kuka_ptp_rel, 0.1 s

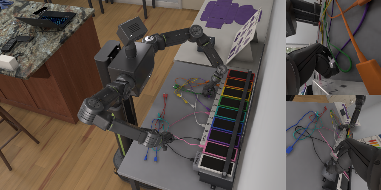R joints 4 119 -28 119 -21 41 64, 385 -347 160, 34 0 -94, 0 100 1, 16, tips 14 19 91, 14 59 92, 6 37 62, -8 34 55, -18 33 50. L joints 91 47 -126 83 -31 62 15, 468 192 1, 27 -49 -83, 91 40 5, 4, tips 15 -27 90, 16 -51 91, 6 -37 60, -8 -34 53, -17 -33 48. Torso joints 740. Base. Camera 712 -1091 1370, -35 61 -71, 91 39 -11

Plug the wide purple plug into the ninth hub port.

R: GRIP(16.1)
L: GRIP(0.0)
L: SET_thumb({thumb_x 0.0, thumb_y -1.1, thumb_z -0.8})
